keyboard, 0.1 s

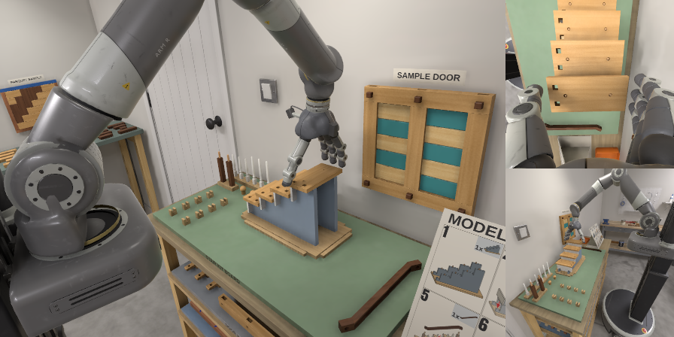R 125 401 870, -8 99 13, 79 -1 61, 152, tips 0 -97 173, 30 87 178, 0 89 178, -30 91 177. Base. Camera 647, -4 41 91, 99 11 0

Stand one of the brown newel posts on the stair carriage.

> r7 thumb 0 1 1
